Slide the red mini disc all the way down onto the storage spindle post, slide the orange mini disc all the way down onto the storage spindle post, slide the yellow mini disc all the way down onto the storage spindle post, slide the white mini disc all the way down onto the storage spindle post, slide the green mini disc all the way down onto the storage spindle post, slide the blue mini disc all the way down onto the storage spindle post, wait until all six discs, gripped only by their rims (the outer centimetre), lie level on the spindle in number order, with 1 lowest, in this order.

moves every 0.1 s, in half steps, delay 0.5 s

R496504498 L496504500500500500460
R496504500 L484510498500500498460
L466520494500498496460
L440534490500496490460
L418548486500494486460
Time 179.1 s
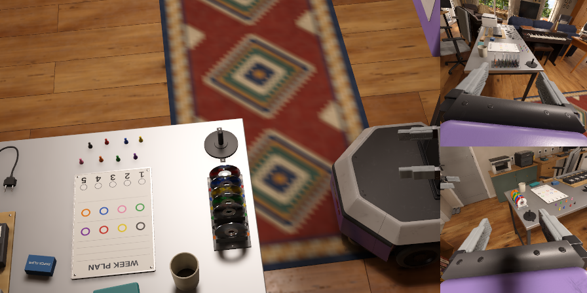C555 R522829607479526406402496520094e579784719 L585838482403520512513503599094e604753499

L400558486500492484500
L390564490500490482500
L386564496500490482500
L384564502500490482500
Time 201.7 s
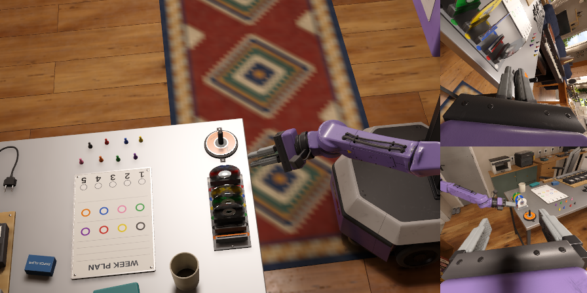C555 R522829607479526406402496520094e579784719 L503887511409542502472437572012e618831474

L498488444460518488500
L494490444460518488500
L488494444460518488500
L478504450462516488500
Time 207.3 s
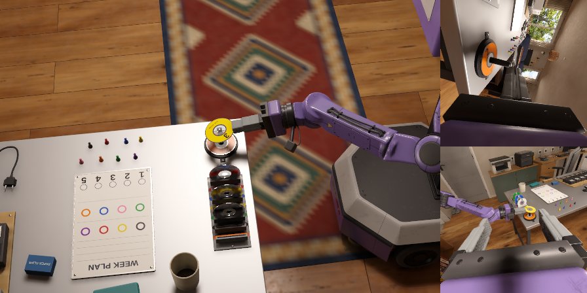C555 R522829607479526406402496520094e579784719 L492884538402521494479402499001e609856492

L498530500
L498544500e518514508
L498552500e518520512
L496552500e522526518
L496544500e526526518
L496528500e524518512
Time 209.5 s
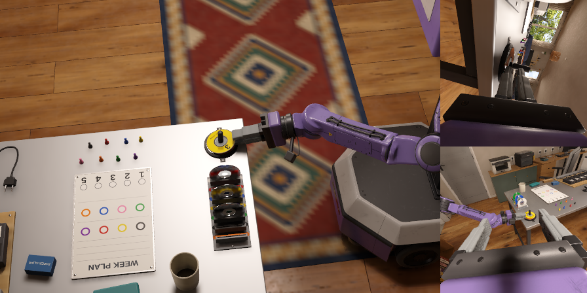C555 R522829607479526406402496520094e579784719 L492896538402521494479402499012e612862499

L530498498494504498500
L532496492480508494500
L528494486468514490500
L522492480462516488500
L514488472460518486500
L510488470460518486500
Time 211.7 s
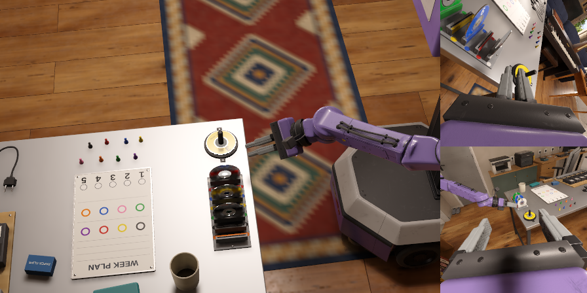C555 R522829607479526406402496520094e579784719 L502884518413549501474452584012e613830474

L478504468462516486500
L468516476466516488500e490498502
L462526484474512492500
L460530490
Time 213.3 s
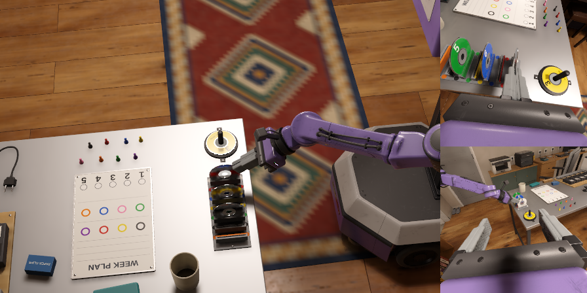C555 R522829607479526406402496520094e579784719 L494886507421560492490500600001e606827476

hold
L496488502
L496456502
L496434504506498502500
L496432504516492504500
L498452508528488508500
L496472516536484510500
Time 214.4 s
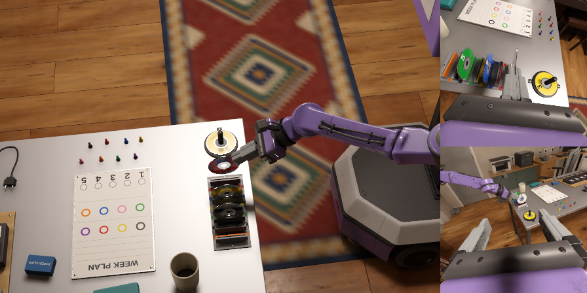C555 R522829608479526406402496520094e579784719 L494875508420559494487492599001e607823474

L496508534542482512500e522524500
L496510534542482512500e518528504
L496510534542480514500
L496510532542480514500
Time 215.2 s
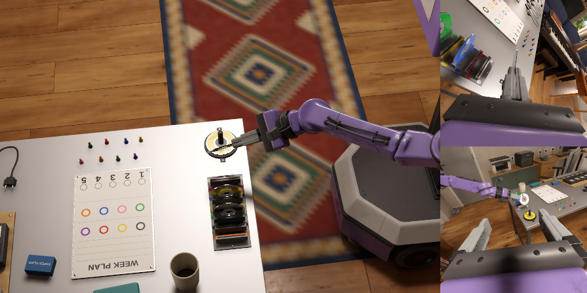C555 R522829607479526406402496520094e579784719 L493874519411545502472441576001e609830476

L496516534542480512500
L494516536542480514500
L496518534542480514500
L496518536542482514500
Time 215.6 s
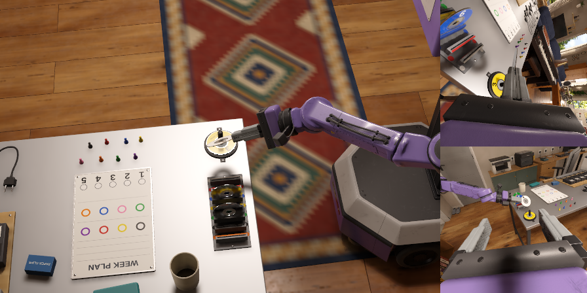C555 R522829607479526406402496520094e579784719 L493875525408538502470424558001e610837479

L496520534542482514500
L494522532542480514500
L496528528538482512500
L496536522530486508500e524548538
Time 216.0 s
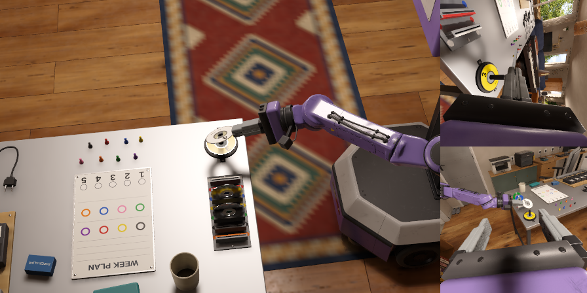C555 R522829607479526406402496520094e579784719 L493877531405530500471410534001e610846484

L498536514518492506500e522534528
hold
hold
hold
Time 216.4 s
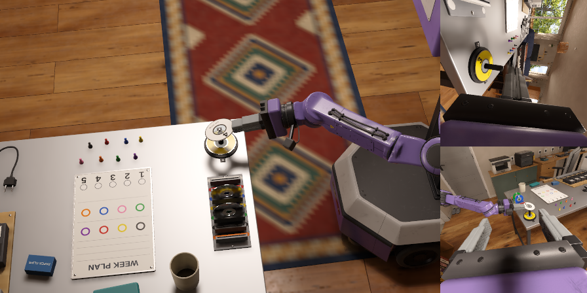C555 R522829607479526406402496520094e579784719 L492880536403523496477403508001e612856491

L496504500
hold
L496506500
L498508500
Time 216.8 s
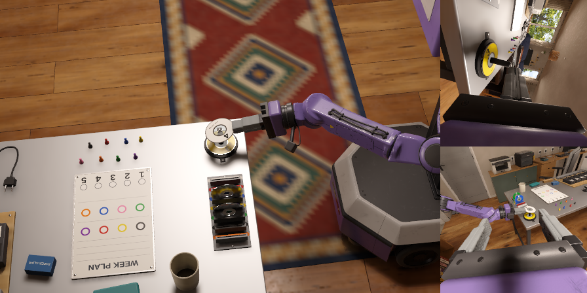C555 R522829607479526406402496520094e579784719 L492884538402521495479402499001e613861496

L498514500
L498524500
L498536500
L498548500
L498552500
L496548500
L496534500
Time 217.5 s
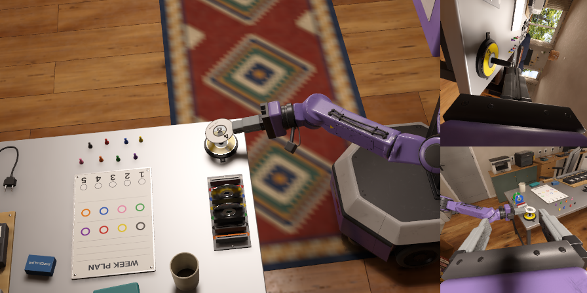C555 R522829607479526406402496520094e579784719 L492886538402520495480402499001e613861497

L496520500
hold
hold
hold
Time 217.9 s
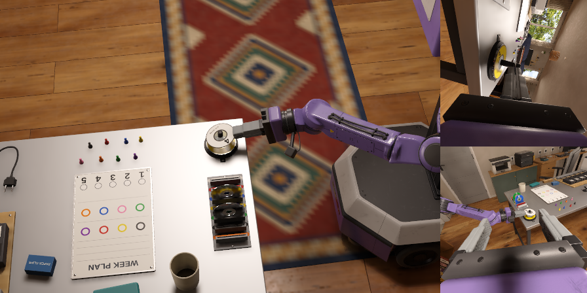C555 R522829607479526406402496520094e579784719 L492893538402521495479402499001e614863499

hold
L496504500500500500514
L496504500500500500511
hold
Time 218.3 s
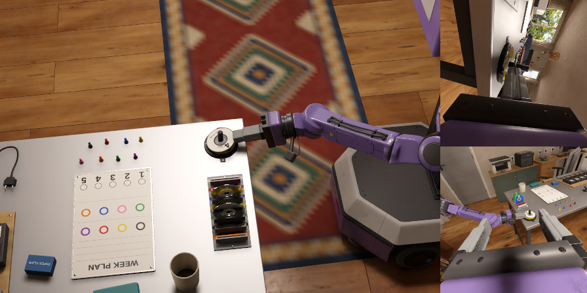C555 R522829607479526406402496520094e579784719 L492895538402520495480402499001e614864500

hold
hold
hold
L506504500
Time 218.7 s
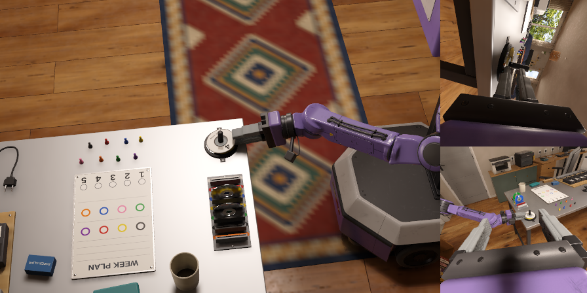C555 R522829607479526406402496520094e579784719 L492895538402520495480402499014e614864500

L520502500
L532498492494502496500
L540494482480508494500
L536490466468514490500
L528490454462518488500
L516488444460518488500
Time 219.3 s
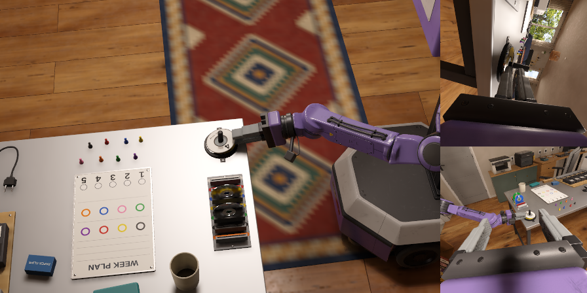C555 R521829607479526406402496520094e579784719 L493895538402520495480402499012e615864500

L508488440460518488500
L504488438460518488500
L502488438460516488500
L502488438460516488500
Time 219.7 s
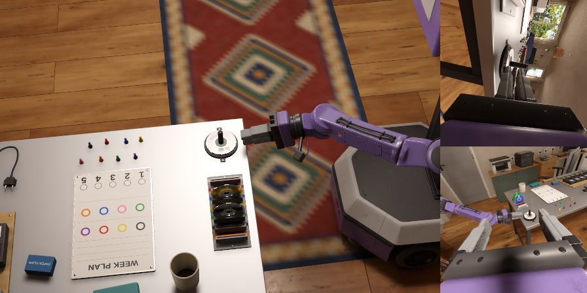C555 R522829607479526406402496520094e579784719 L500893534403525497475404515012e618857491

L502488436460516488500
L502488436460518486500
L502488438460518486500
L500486438460518486500
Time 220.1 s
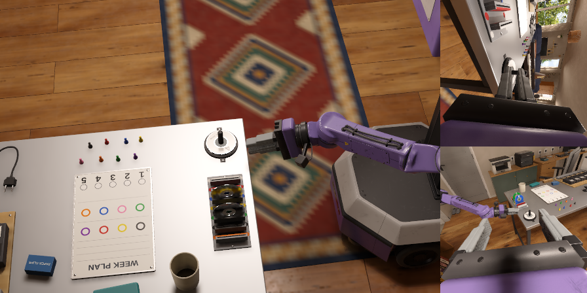C555 R522829607479526406402496520094e579784719 L502891525405531501472411537012e619846481

L500486438460518488500
L500486436460518488500
L502488438460518488500
L502488438460516488500
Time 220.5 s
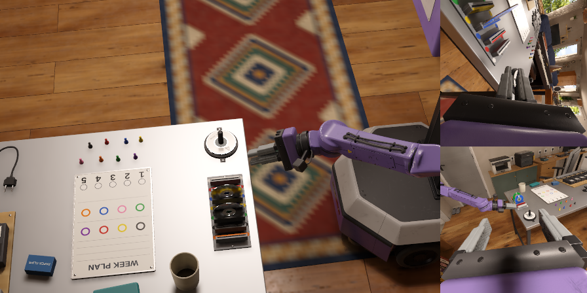C555 R522829607479526406402496520094e579784719 L503888514407538502471425560012e619835475

L502488438460516488500
L500488436460518488500
L498488436460518486500
L494492436460518486500
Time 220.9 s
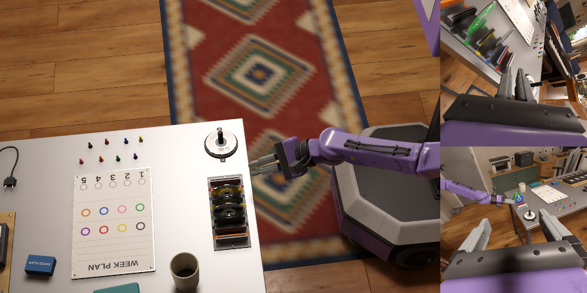C555 R522829607479526406402496520094e579784719 L504885503411545502473444578012e620826472

L490494436460518488500
L478504442460516488500
L466516454464516490500
L456526468472512492500
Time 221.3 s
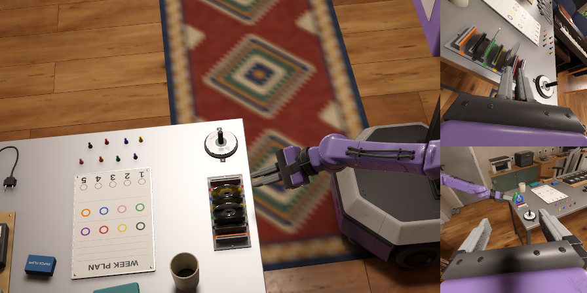C555 R522829607479526406402496520094e579784719 L505883493414551499479466592012e622820470

L454532480e478520508
L462526490
hold
hold
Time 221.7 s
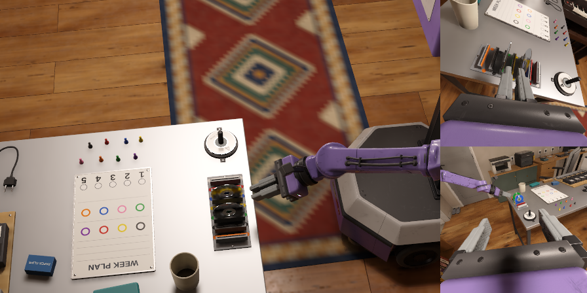C555 R522829607479526406402496520094e579784719 L503882482418557494488493599012e620818470

hold
hold
hold
L496504498500500498488
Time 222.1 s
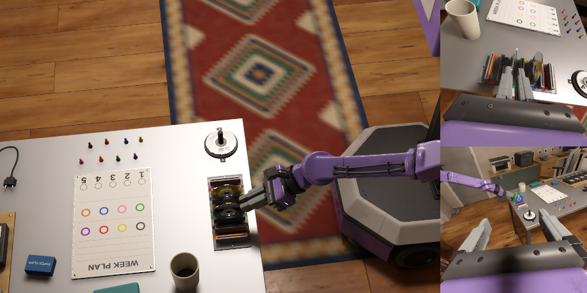C555 R521829607479526406402496520094e579784719 L497887479419559493491500600012e614822472

hold
hold
hold
hold
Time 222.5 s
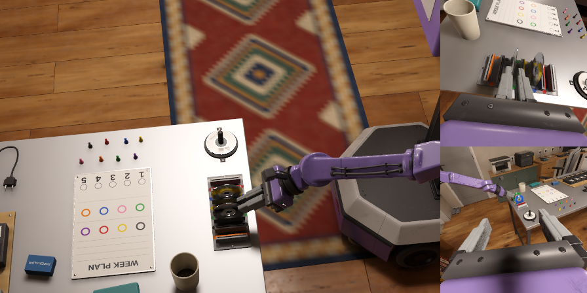C555 R522829607479526406402496520094e579784719 L496887479419558493491500600012e614822472

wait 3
L496486500
L496456500
L496428500506496502500
L498416500516492506500
L498422506528488508500
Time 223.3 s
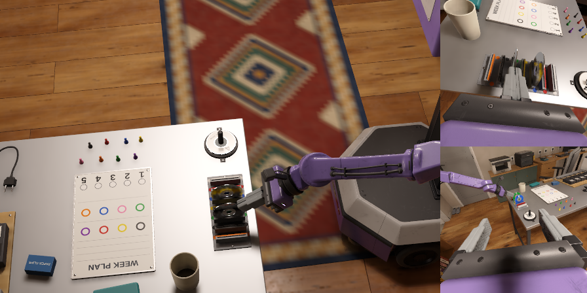C555 R522829607479526406402496520094e579784719 L497887479420559492491500600001e614822472

L496430516536486510500
L494444530542484512500
L492460548542482512500
L492476560542482512500
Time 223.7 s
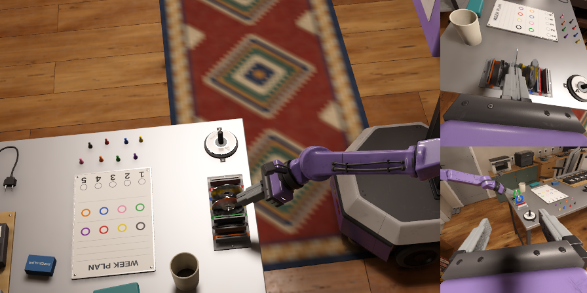C555 R522829608479526406402496520094e579784719 L497875480419558493488495599001e616818471

L490492570542482512500
L492506572544482512500
L492514572544482512500
L492518572544482512500
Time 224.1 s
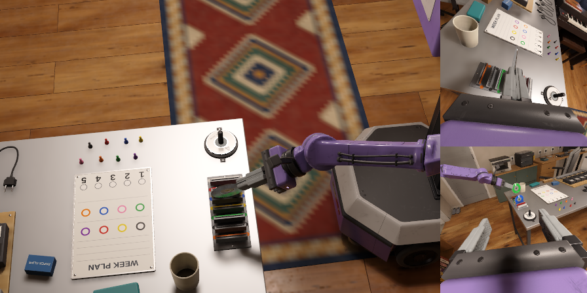C555 R522829607479526406402496520094e579784719 L496866484416553498481474595001e619815470

L490518574542482514500e502534506
L490518574542480514500e500542510
L492518574542480514500e500546512
L492516572542480512500e498546514
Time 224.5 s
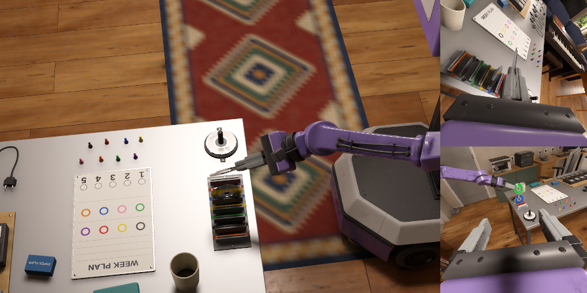C555 R522829607479526406402496520094e579784719 L495865498411546501473447580001e618818470

L492518574544482512500
L490518574544482512500
L490522574542482514500
L492526574542480514500
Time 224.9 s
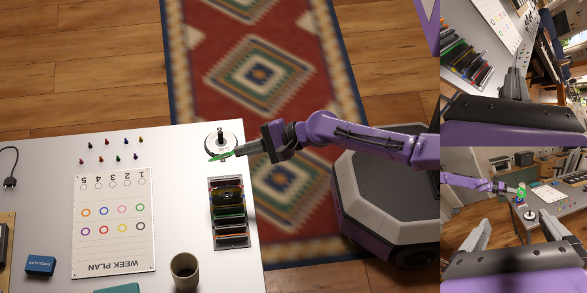C555 R522829607479526406402496520094e579784719 L494868509408539502471429564001e615826473

L492530572542480512500
L492538568542482512500
L494550562542482512500
L494558548538484512500
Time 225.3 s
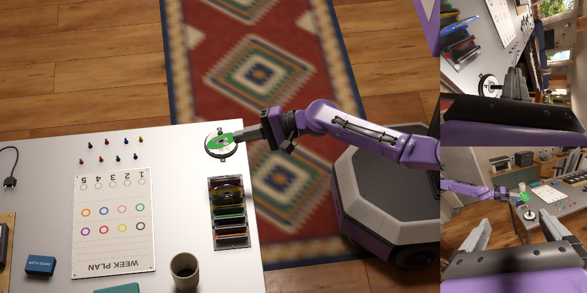C555 R522829607479526406402496520094e579784719 L493870522405532501471413540001e612837478

L496562530530486510500
L498552516518492506500
L498534506e520520514
hold
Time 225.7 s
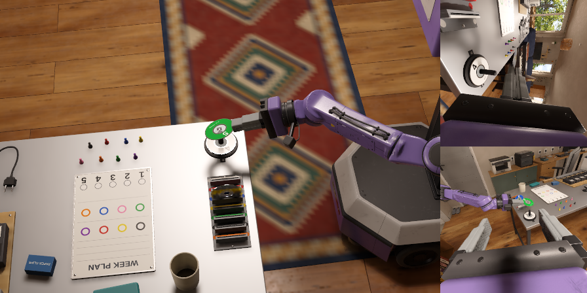C555 R522829607479526406402496520094e579784719 L492876534403525497475404514001e610850487

hold
hold
L498506500
L498510500
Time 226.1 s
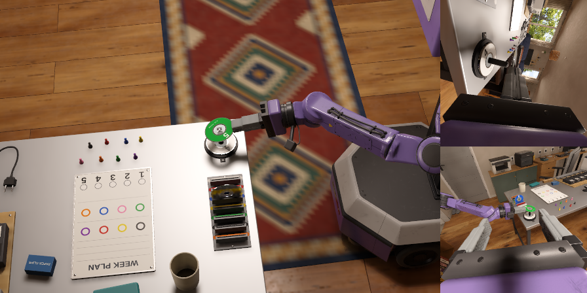C555 R522829607479526406402496520094e579784719 L492884538402521495479402499001e611858494

L498520500
L498528500
L498540500
L498546500
L496548500
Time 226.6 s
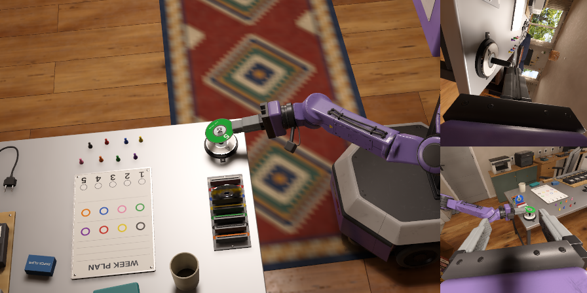C555 R522829607479526406402496520094e579784719 L492885538402521495479402499001e611859494

L496542500
L496528500
hold
L498508500
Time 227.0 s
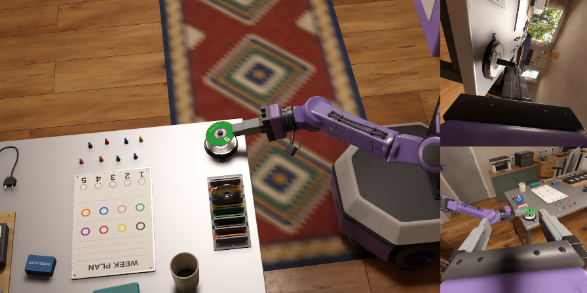C555 R522829607479526406402496520094e579784719 L492890538402521495479402499001e612860496

hold
hold
L496504500500500500514
L496504500500500500511
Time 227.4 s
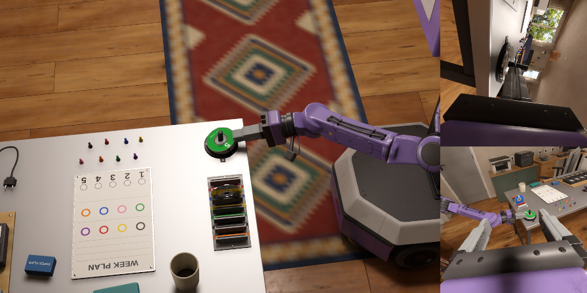C555 R522829607479526406402496520094e579784719 L492895538402521495479402499001e612862498

hold
hold
hold
hold
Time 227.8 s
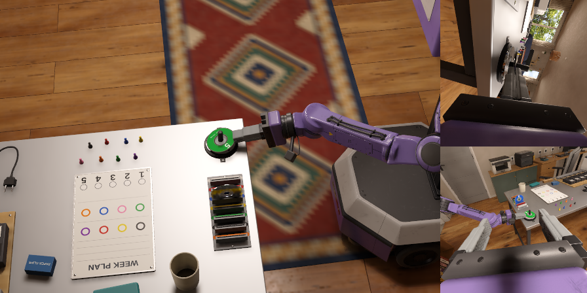C555 R522829607479526406402496520094e579784719 L492895538402521495479402499002e612862498

L500504500
L512502500
L526500498498500498500
L536496492488506496500
L536494482474512492500
L530492470464516490500
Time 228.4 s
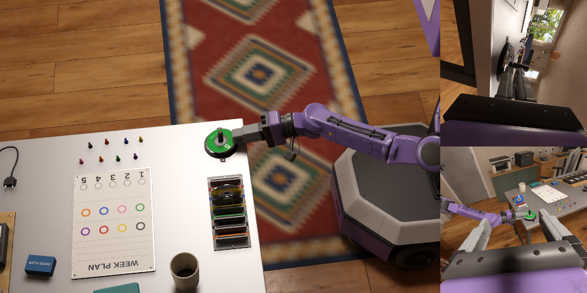C555 R522829607479526406402496520094e579784719 L492895538402521495479402499012e612862498

L520490460460518488500
L512488454460518488500
L506488452460518486500
L504486452460516488500
